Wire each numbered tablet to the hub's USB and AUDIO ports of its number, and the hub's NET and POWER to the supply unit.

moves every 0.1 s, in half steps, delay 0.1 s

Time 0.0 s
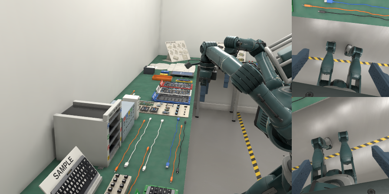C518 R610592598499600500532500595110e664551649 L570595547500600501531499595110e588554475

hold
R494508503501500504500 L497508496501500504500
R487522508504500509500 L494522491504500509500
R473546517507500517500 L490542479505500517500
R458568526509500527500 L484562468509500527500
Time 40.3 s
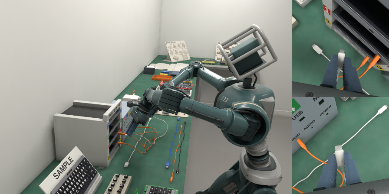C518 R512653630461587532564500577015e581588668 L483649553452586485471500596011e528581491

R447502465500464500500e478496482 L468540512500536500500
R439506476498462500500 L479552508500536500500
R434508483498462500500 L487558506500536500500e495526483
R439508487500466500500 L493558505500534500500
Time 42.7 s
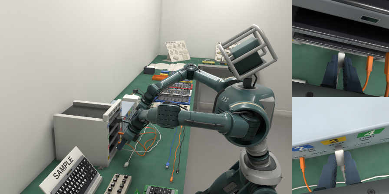C518 R487655622448585510520500598015e573591662 L473669556448585511520500598011e526594484

R471500507 L470502505
R467502508 L467502506501502504500
R467502508501500506500 L470502505
R471502507 L472502505503500506500
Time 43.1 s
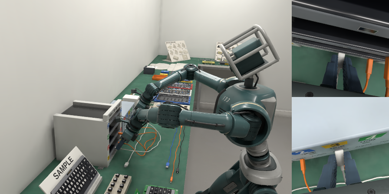C518 R486655622449586510520500598015e571592661 L472669556449585510520500598011e525595486

R489502504 L486502502503500506500
R500502500499500504500 L498502500501500504500
R502502500 L500502500500500502500
R502500500500500500500
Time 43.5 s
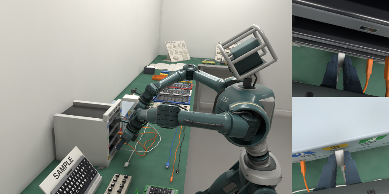C518 R485655622448585510520501598015e571592661 L472669556448585510520500598011e525594485

hold
hold
L500500500
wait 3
R502500500500500500510 L500500500500500500510
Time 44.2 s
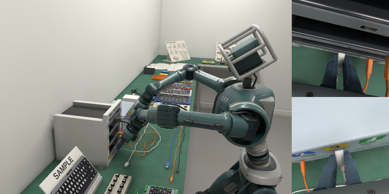C518 R485655622448585510520501598015e572592662 L472669556448585511520500598011e525594485

L500500500500500500509
hold
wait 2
R504494501 L504496499
R510488500500500500493 L508488499
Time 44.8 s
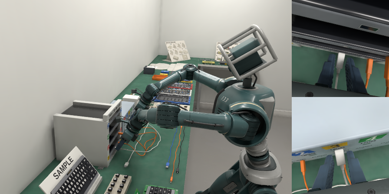C518 R486655622448585510520501598025e572592662 L472669556448585511520500598020e525594485

R520480500500506500500 L515480495500494500503
R533476502500512500500 L523474492500488500500
R544478508500520500500 L530474488500480500500
R553484515500528498500 L532480486500472500500
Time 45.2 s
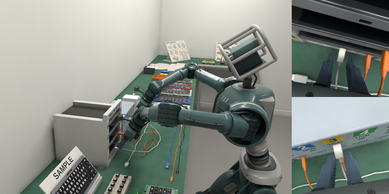C518 R490651622448585512524501597018e574590663 L475665555448585509516500599023e526592484

R558490518500532498500 L534486486500468500500
R560494518500534498500 L534488488500466498500
R558496520500536500500 L534490486500464498500
R555498525500538500500 L534490486500464500500
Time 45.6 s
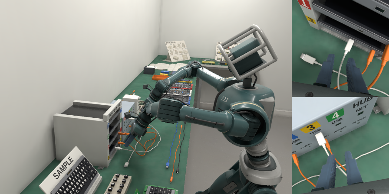C518 R503649626453585523545501589018e579587667 L483661552447585496492499600023e527588485

R546502530498536498500 L534490486500464500500
R536506540498536498500 L534490486500464498500
R523510551500536498500 L532490486500464498500
R515514558500536498500e509502506 L530492486500464498500
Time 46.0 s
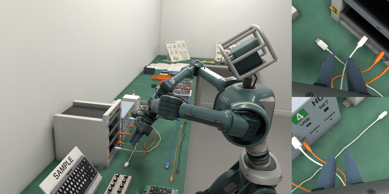C518 R513649633461585534568502573018e583587669 L490659549451585482465499594023e527587488

R509516561500536498500 L523494482500464500500
R507516562500536500500 L512496477500464500500
R509518561500538500500 L499500474502464498500
R509516561500538500500 L489504472502464498500
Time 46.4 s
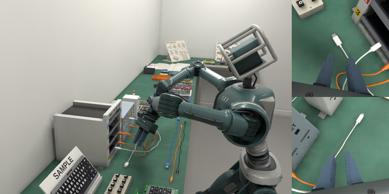C518 R515652646473586543586501551018e585589671 L495657545458586470441499580023e527586491

R509516561500536498500 L483506471500464500500
R509516561500536498500 L483510475500466500500
R509518559500536500500 L482516481500466498500
R506520556500536500500 L482522489500466498500
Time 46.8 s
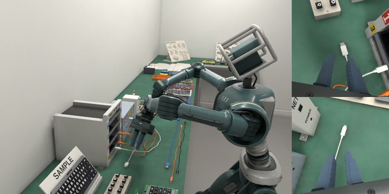C518 R517656660487587548597501525018e586591672 L492659539468586461421499561023e526588491

R499526551500536500500 L481526493500464500500
R494534544500536500500 L481528497500464500500
R490536534502532500500 L482528499500468500500
R488536526502528500500 L484524501500472500500
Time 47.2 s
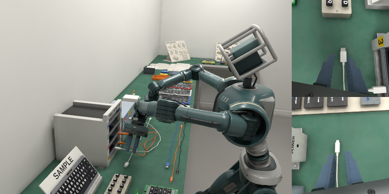C518 R517662671501587550600501497018e583595672 L488664537481587454407500538023e525594496

R489528518500520500500 L490518500502480500500
R492518512500512500500 L494510501502488500500
R497508505500506500500 L496504501500494500500
hold
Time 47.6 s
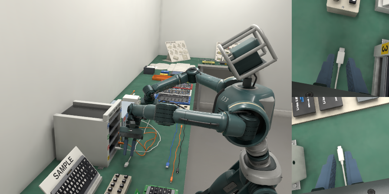C518 R515668676510586549598500481018e578599668 L486668537489587452402500522023e524598500

L500500500
hold
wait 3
L498500500
hold
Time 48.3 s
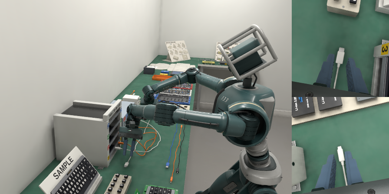C518 R515669676510587549598500480018e578599668 L486669537490587451402500521023e524598500

hold
R499514504 L497514496500498500500
R499528508500502500500 L496530491
R499538508e493510495 L494542491500498500500
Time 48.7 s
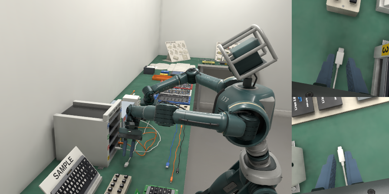C518 R515671677510587549598500480018e578599668 L485671536490587451402500520023e524599500

R499538506 L497544492
R499530504 L497534496
R500520502 L500522500
R502510500 L500510500
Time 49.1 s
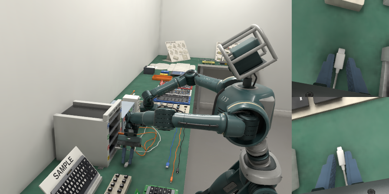C518 R515678678511587549598500479018e576602667 L484679535490587451402500520023e524604501

hold
hold
R500504500498500500482 L500502500500500500477
hold
hold
